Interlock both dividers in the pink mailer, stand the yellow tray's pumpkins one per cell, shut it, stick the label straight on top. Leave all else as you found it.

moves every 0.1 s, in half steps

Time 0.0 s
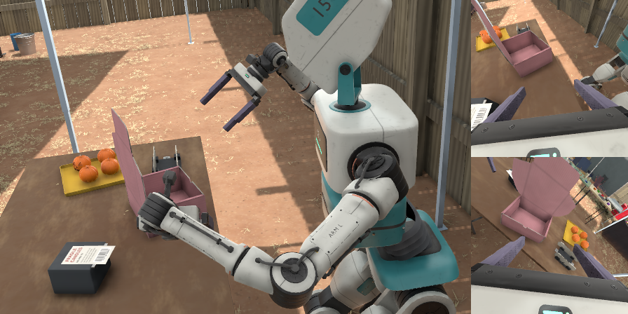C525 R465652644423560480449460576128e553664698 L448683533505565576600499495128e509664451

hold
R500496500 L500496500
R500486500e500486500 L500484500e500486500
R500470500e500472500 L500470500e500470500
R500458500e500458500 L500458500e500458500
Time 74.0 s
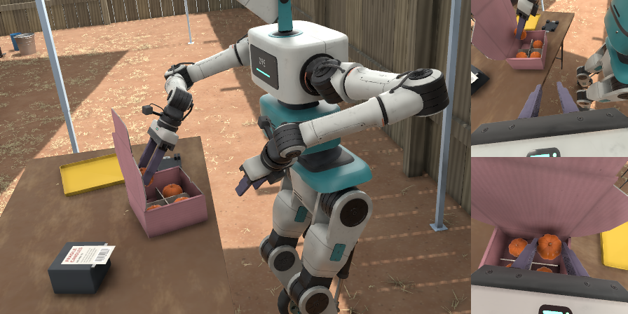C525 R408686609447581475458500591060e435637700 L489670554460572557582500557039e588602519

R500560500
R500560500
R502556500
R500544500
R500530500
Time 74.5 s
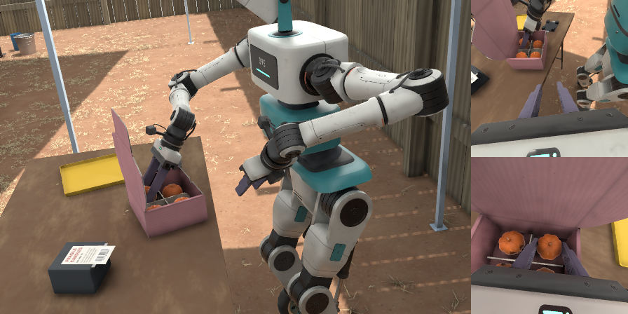C525 R408702609447581475458500591060e438644701 L488670554460572557582500557039e588602519

R500520502
R502518502500500500510
R500510500500500500508
hold
hold
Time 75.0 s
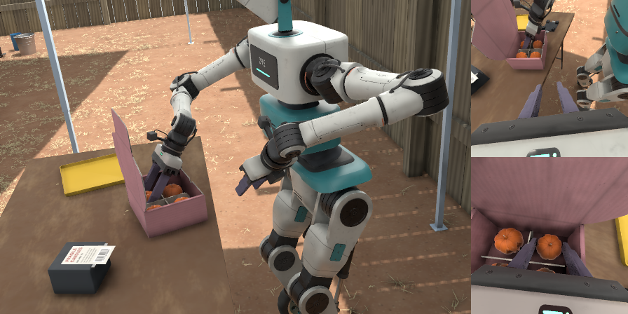C525 R408705609447581475458500591068e439646701 L489670554460572557582500557039e588602519

hold
hold
R500482500
R500462500
R500442502
R500426502
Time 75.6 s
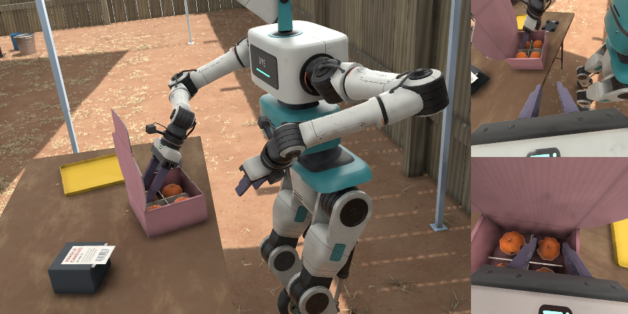C525 R408698609447581475458500591068e437643701 L489670554460572557582500557039e588602519

R498410508502498500500e482450505
R497400516504492500467
R491398534506486498500
R488404548508480496500
R484408557508474496500
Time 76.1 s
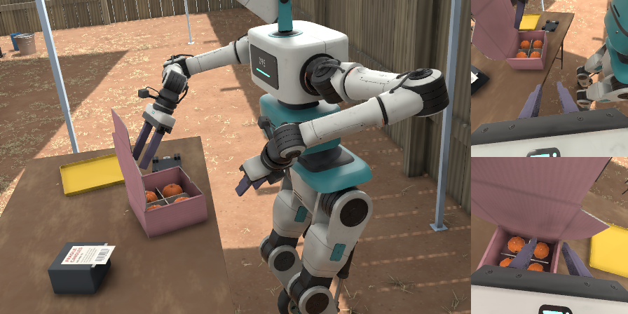C525 R406672616450582473449498586058e434629709 L489670554460572557582500557039e588602519

R486410561508472498500
R486412561508474498500
R484412559510474496500
R480412559510472496500
R476414553510470496500 L496498500500500500495
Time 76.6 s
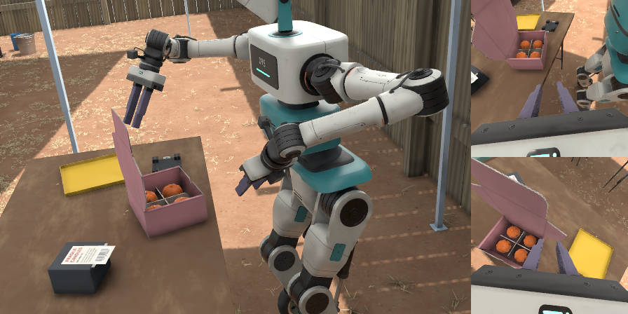C525 R402647633461586468428493570035e436616724 L488670554460572557582500557039e588602519

R461426539512468496500 L480490501496502498500
R447440520512464496500 L460480500490502494500
R432460499512464498500 L438470498486504491500
R425476485514464497500 L422462499484506491500
R423492473514464497500 L416458499482506491500
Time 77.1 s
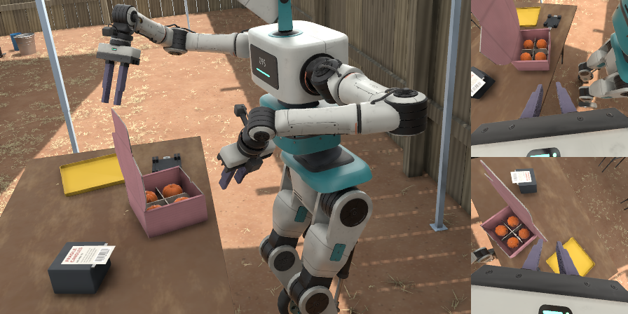C525 R387632637476591467410491542035e434607718 L476663554467579551584500554034e573612512

R427502465512464498500 L414456499480506489500
R445512468512464498500 L412454501480506489500
R465518475512464498500 L414456501480506489500e350516506
R483522485512464500500 L416456501480506491500
R500522490512464500500 L414456501480506491500
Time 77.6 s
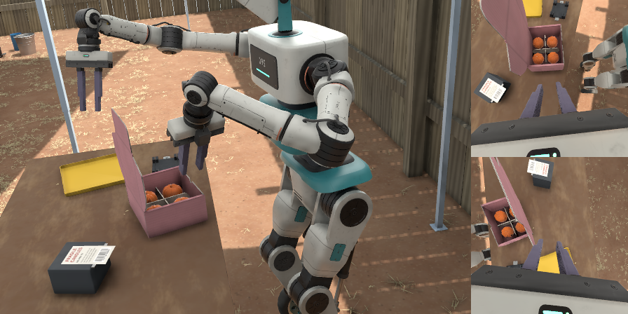C525 R375635629491595471401493507035e433600695 L452651554478590537587501549034e533622511

R514526493512464498500 L412462503480506489500
R524528497512464498500 L410472509480508489500e382448551
R534532501512464498500e498506492 L409488515480508491500e396440558
R544532502512464496500e498516502 L411500517480508491500e410438565
R546530506512466496500 L427510517482506493500e430454561
